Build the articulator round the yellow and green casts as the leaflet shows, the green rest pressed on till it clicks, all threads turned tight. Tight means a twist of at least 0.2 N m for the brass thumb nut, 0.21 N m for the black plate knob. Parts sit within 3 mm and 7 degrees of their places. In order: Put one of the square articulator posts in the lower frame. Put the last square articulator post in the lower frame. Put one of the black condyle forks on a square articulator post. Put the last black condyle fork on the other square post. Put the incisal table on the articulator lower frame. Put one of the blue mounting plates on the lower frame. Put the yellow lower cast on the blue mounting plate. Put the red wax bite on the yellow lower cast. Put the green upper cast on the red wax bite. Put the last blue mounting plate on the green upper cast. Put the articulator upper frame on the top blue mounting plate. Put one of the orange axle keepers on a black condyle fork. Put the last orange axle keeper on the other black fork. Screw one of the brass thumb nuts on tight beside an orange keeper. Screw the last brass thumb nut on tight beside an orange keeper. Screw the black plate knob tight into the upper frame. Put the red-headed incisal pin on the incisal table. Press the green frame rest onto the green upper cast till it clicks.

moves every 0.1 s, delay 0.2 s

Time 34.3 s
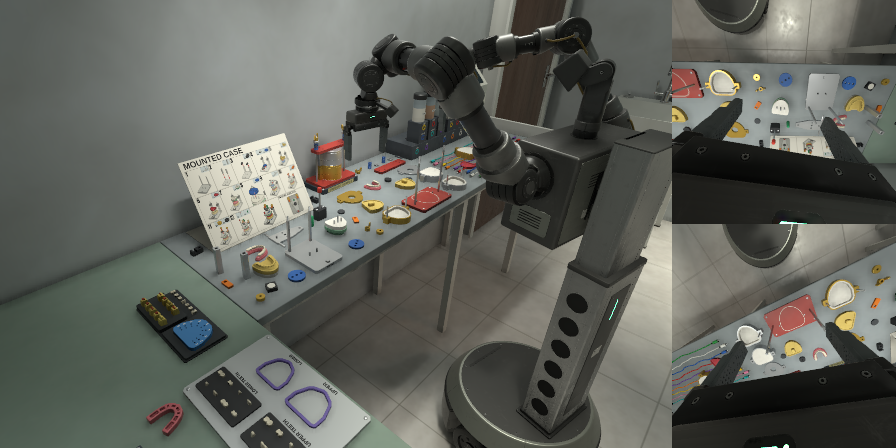C529 R605611615500600500417500445110e678537601 L525610545500600500417500445110e562541493

hold
R500498500 L500498500
R500494500e500494500 L500494500e500494500
R500487500e500487500 L501487500e500487500
R501480500e500480501 L501481500e499480499
R501475500e501476500 L501475500e501476500
R501470500e501474498 L500470500e503473502
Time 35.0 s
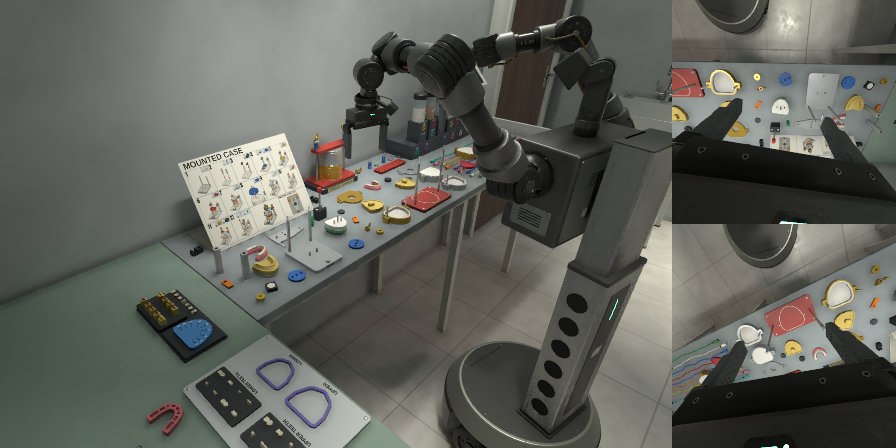C529 R605608615500600500417500445110e678533601 L525607546500600500417500445110e562537493

R500471500e501475498 L500470500e503473502
R500474500e500476499 L500473500e501475501
R500476500e500476500 L500475500e500476500
R500476500e500476500 L500476500e500476500
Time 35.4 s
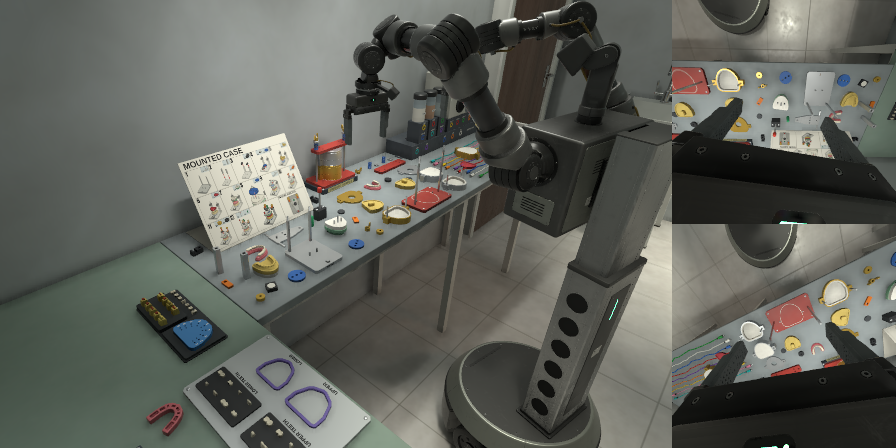C529 R605597615500600500417500445110e678524600 L525596545500600500417500445110e563527494

R500476500e500476500 L500476500e500476500
R500475500e500476500 L501476500e500476500
R501478500e500477501 L501477500e499477499
R501478500e500477501 L501478500e499477499
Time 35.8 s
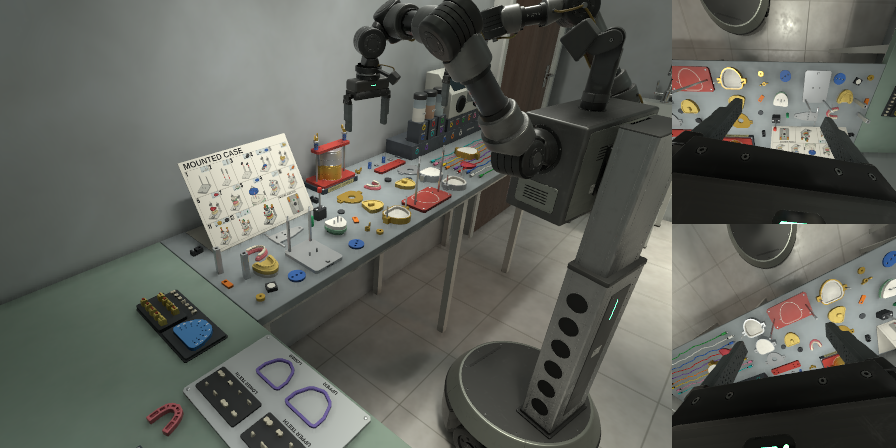C529 R605588615500600500417500445110e678514600 L525587545500600500417500445110e563518494

R500477500e500476500 L500476500e500476500
R500475500e500475499 L500475500e500475501
R500475500e500475500 L500475500e500476500
R501476500e500476501 L500477500e499476500
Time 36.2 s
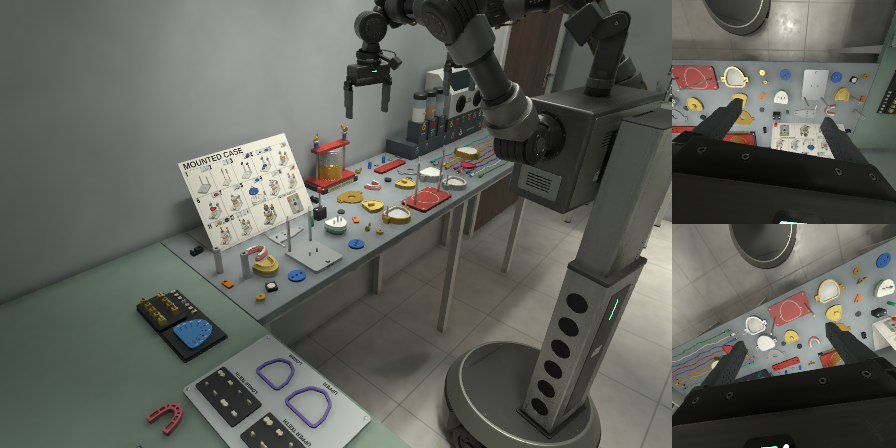C529 R605579615500600500417500445110e678505600 L525578545500600500417500445110e563509494

R500477500e500476501 L500477500e499477500
R500479500e500477501 L500479500e498478499
R500484500e499479502 L500484500e497481498
R500490500e499486502 L500491500e497488498
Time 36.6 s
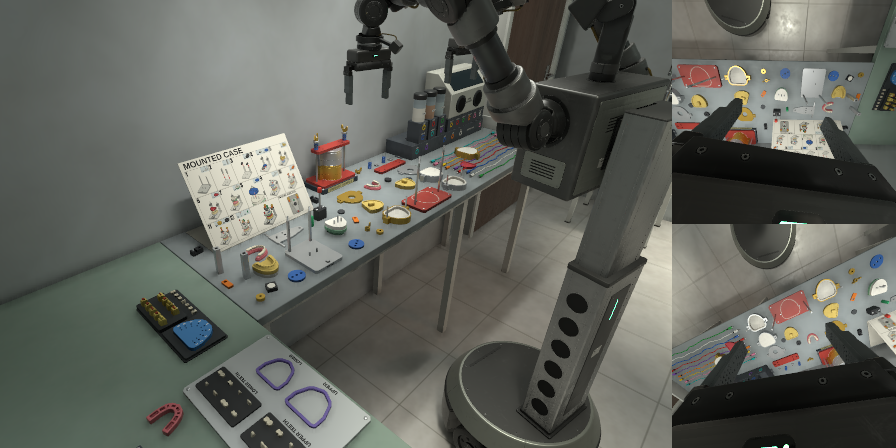C529 R605570615500600500417500445110e678496600 L525569545500600500417500445110e563500494

hold
L501499500
R501500500
hold
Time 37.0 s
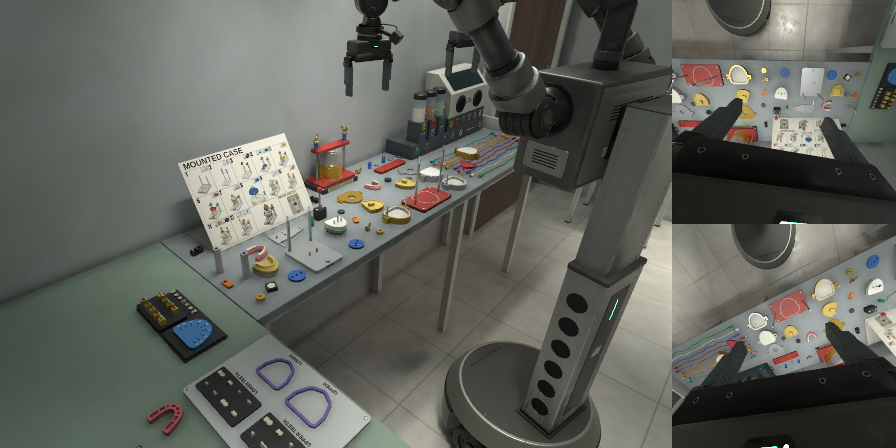C529 R605567615500600500417500445110e677493601 L525566545500600500417500445110e562497493

hold
hold
hold
L499499499501500500500
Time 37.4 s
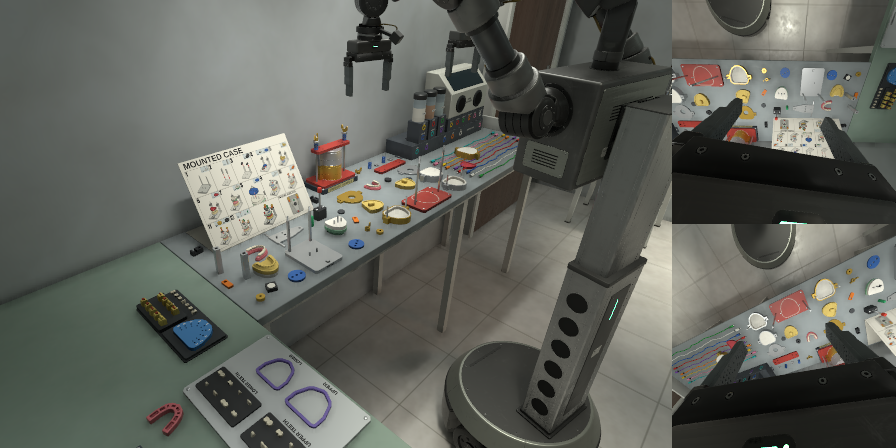C529 R605567615500600500417500445110e678493601 L525566545500600500417500445110e562497493

L497499497502500500500
L496498494504500500500
L495497491505499501500
L494497489506499501500
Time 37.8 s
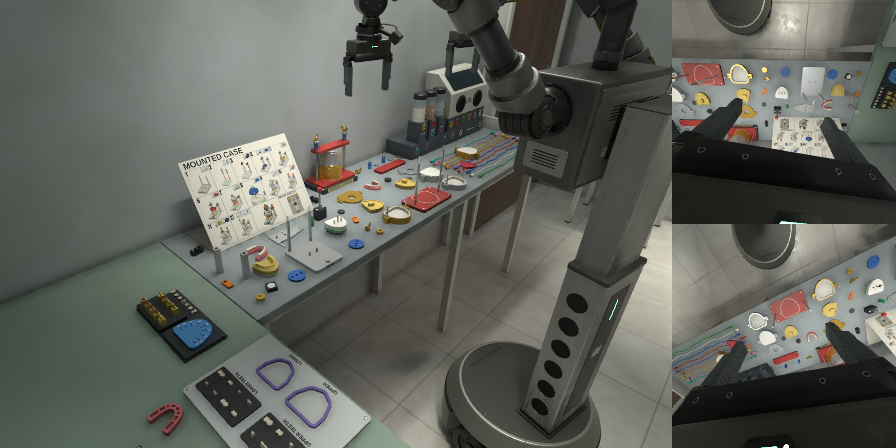C529 R605567615500600500417500445110e678493601 L524566545500600502417501445110e561498491

L493497488507499501500
L492498488509500501500
L491499487510500501500
L491500487511500501500
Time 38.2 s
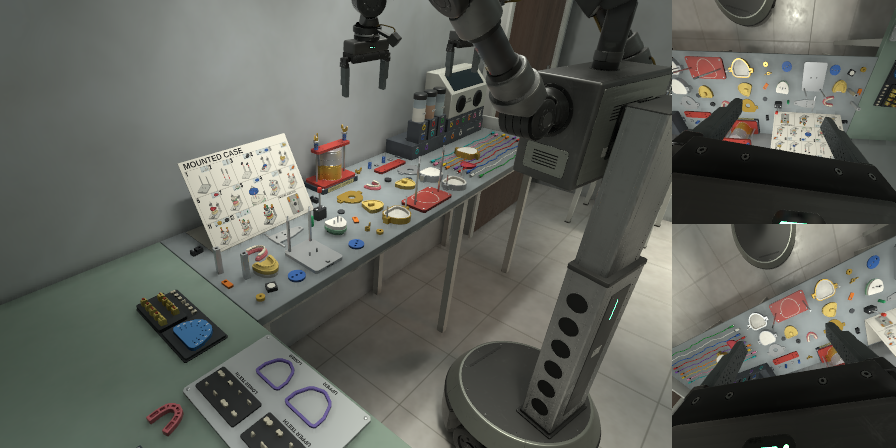C529 R605567615500600500417500445110e678493601 L522565540499599512417505444110e561501481

L490500487512500501500
L491502488514501501500
L490503490514502501500
L491505493515502501500e494534466
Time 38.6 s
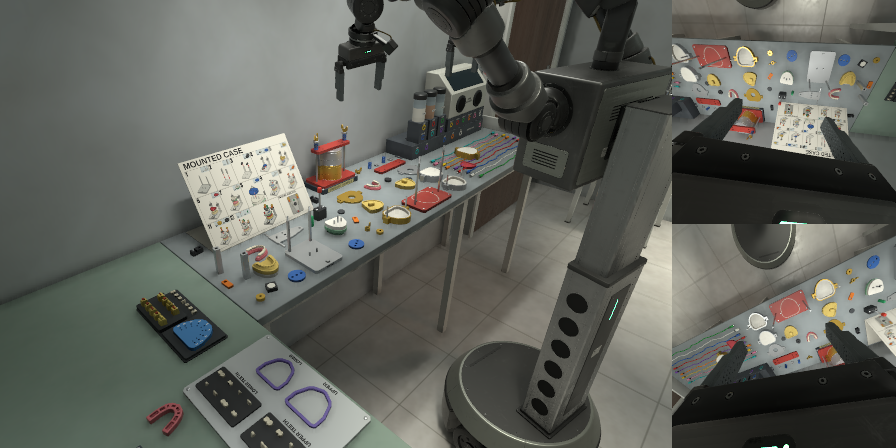C529 R605567615500600500417500445110e678493601 L518565535497596528417513446110e559510468

L491506497516503502500
R500500501 L492507502517504502500
L492506507517505502500
L493505512517506502500
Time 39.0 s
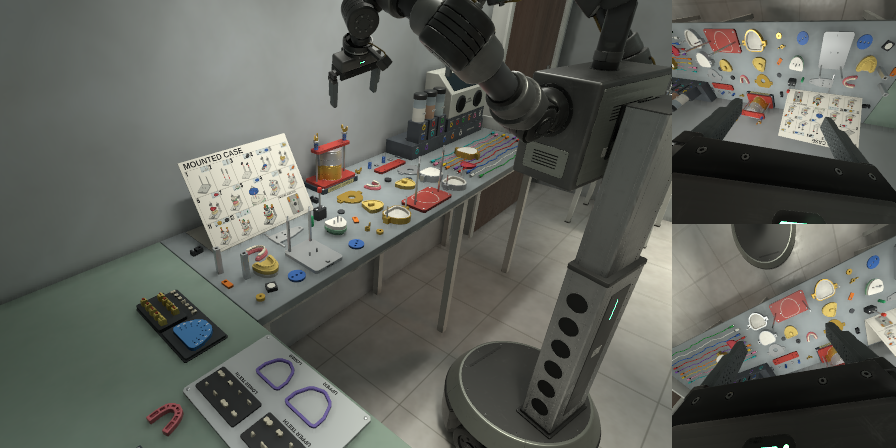C529 R605567615500600500417500445110e678493601 L514567534497587550414523455110e556525455

L495505519518507503500
L497504525518507503500
L500503531518508503500e478555502
L502504535516508501500e477550510
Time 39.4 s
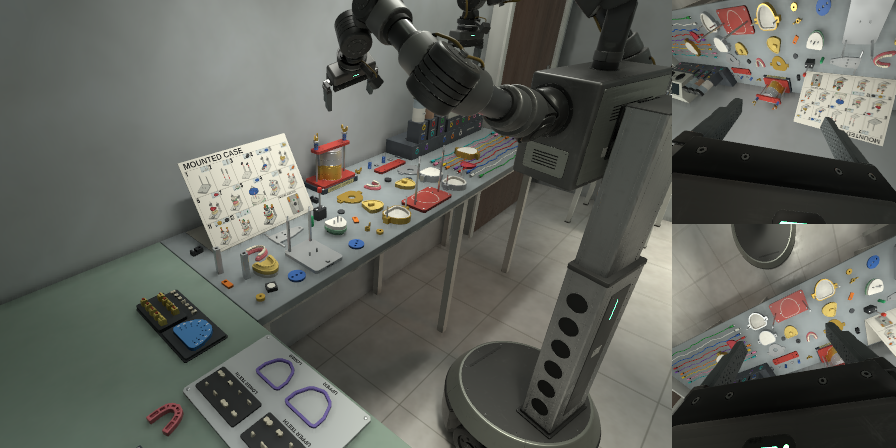C529 R605567615500600500417500445110e678493601 L512569540499575566410529467110e550543450

L505508538513507498500e476545518
L508515541509505494500e477537524
L513523542504504490500e476532528
L517532540498503486500e479527531
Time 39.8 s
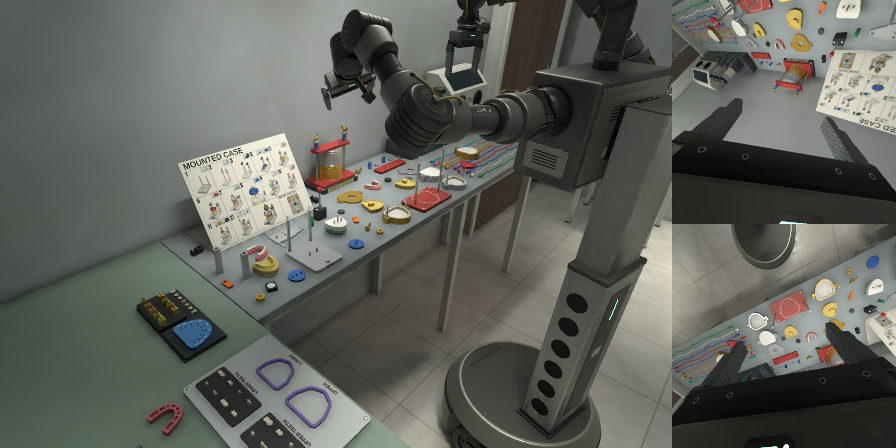C529 R605567614500600500417500445110e678493601 L514572554507562578408535481110e541561456

Re500500500 L519537536494502484500e481518531
L521540533490501483500e484512531
L523537530488500485500e485506530
L524536528486500487500e486502533
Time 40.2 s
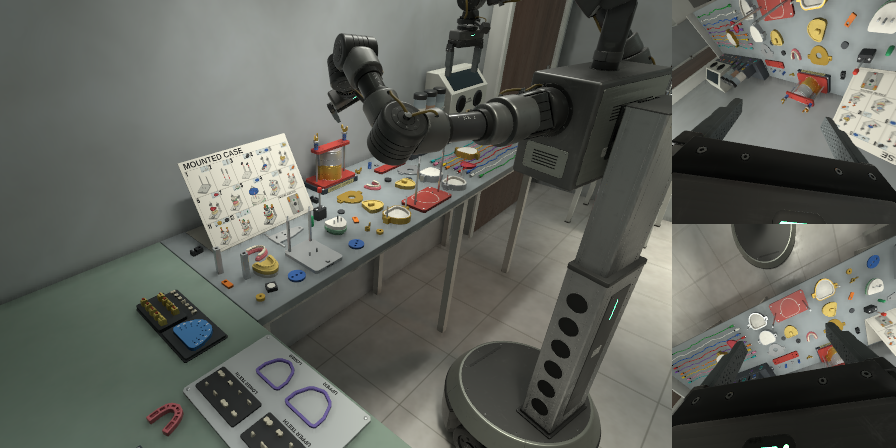C529 R605567615500600500417500445110e678493601 L520585568522563575416551481110e534569468

L525534526485500489500e487498533
L523530523485500491500e490493533
L522528519484500493500e490491533
L519525515484499496500e493486532
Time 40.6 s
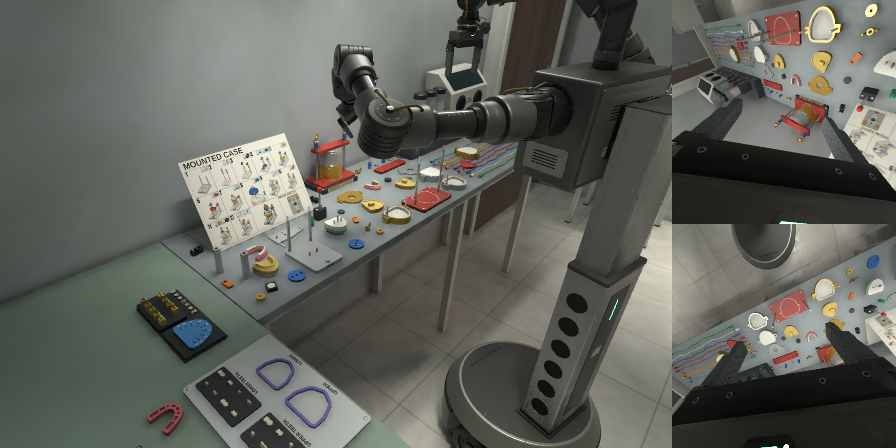C529 R605567615500600500417500445110e678493601 L529598578532571562425559470110e529569480

L517523511483498498500e494483531
L513520507483497499500e496479528
L509517502483496501500e498476525
L504514499483495503500e500473524
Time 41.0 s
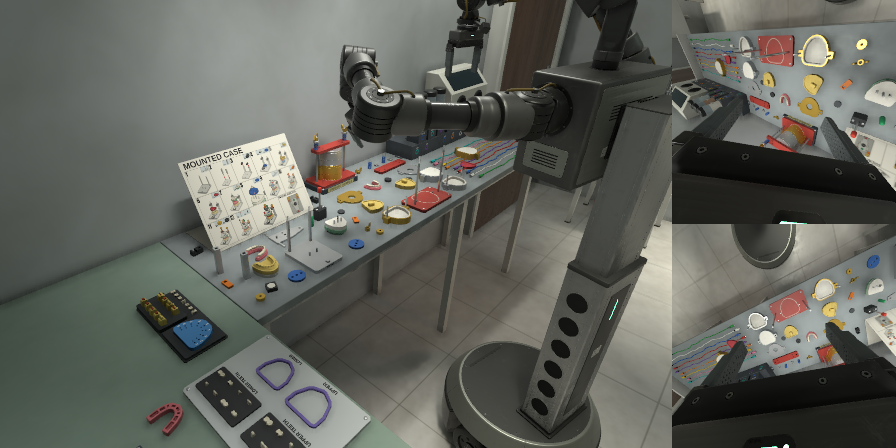C529 R605567615500600500417500445110e678493601 L535607583534582546429555456110e526563492

L501512495484494504500e502472521
L497510492484493505500e503472520
L494507490486493506500e504473516
L491505488487493506500e505474514
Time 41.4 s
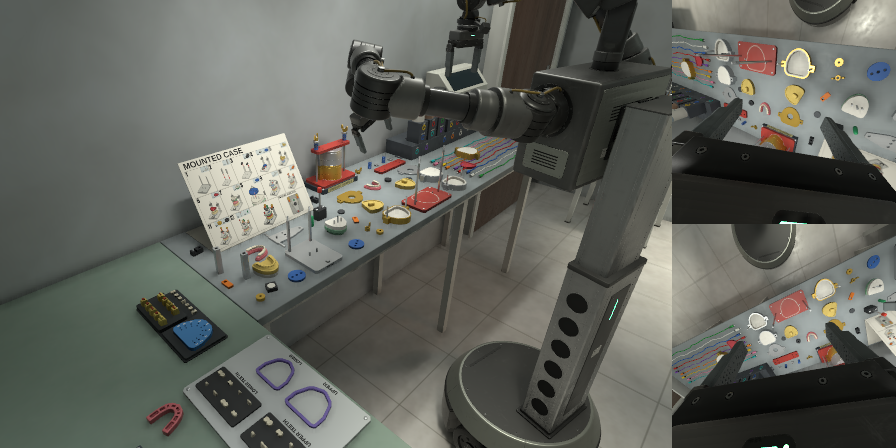C529 R605567615500600500417500445110e678493601 L536612582528591530431541441110e526552500

L488503486487492507500e506474511
L487500485488491507500e507474509
L486498485490491507500e508475507
L486496484491492507500e508477505
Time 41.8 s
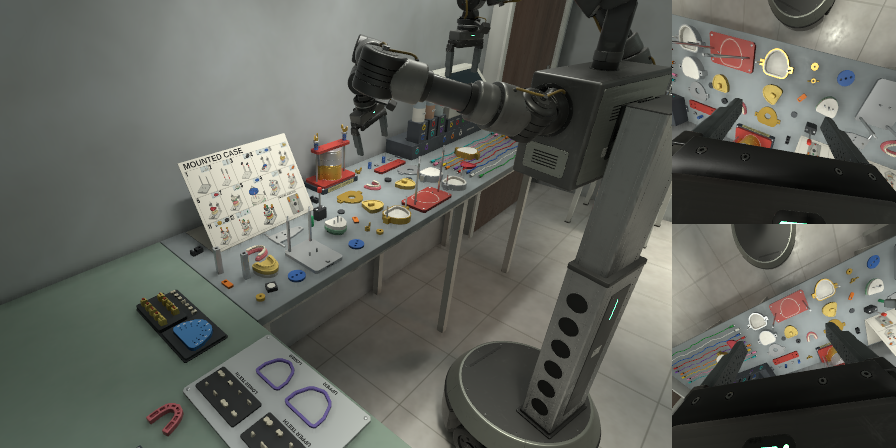C529 R605567615500600500417500445110e678493601 L532614577517597516435524428110e529542505

L486495484492492507500e508479504
L487494485492493507500e507482504
L488495486494493506500e507484502
L490495488495494505500e506486502
